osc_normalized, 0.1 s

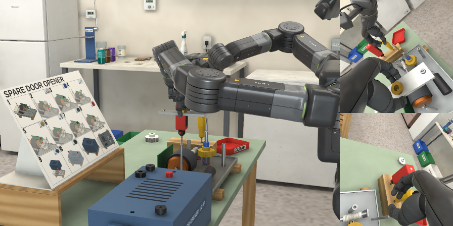R 532 -287 243, 1 1 -100, 80 -60 0, 18, tips 16 33 122, 23 66 124, 6 66 124, -10 40 65, -21 39 58. L 512 -43 277, 0 0 -100, 0 100 0, 34, tips 16 -22 124, 24 -71 125, 7 -71 125, -10 -43 56, -22 -42 51. Base. Camera 12 1463 630, 33 -92 -22, -94 -34 0

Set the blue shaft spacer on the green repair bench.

[-0.078, 0.091, -0.060, -0.006, 0.006, 0.170, 0.31, 0.000, 0.000, 0.000, 0.000, 0.000, 0.000, 0.000, 0.000, 0.000, 0.000, 0.000, 0.000, 0.000, 0.000, 0.000, 0.000, 0.000, 0.000, 0.000, 0.000, 0.000, 0.61, 0.000, 0.000, 0.000, 0.000, 0.000, 0.000, 0.000, 0.000, 0.000, 0.000, 0.000, 0.000, 0.000, 0.000, 0.000, 0.000, 0.000, 0.000]
